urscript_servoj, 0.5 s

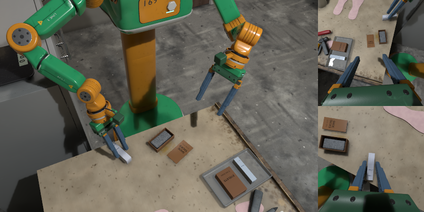R joints 54 72 -93 111 47 -39 -146, 358 -240 606, 38 15 -91, 39 -92 1, 27. L joints 30 21 -23 110 54 -99 153, 383 52 719, 18 -49 -85, -94 -35 1, 71. Torso joints 621. Camera 791 -298 1360, -57 25 -78, 41 91 0
servoj([0.9344, 1.2617, -1.6274, 1.9454, 0.8191, -0.6794, -2.5400]) # right
rq_move(169) # right
servoj([0.5176, 0.3674, -0.3939, 1.9176, 0.9443, -1.7313, 2.6624]) # left
rq_move(30) # left
set_torso([0.621])

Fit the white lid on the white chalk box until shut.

servoj([0.9508, 1.2811, -1.6209, 1.9729, 0.8398, -0.6991, -2.5515]) # right
rq_move(170) # right
servoj([0.5173, 0.3675, -0.3938, 1.9188, 0.9442, -1.7316, 2.6629]) # left
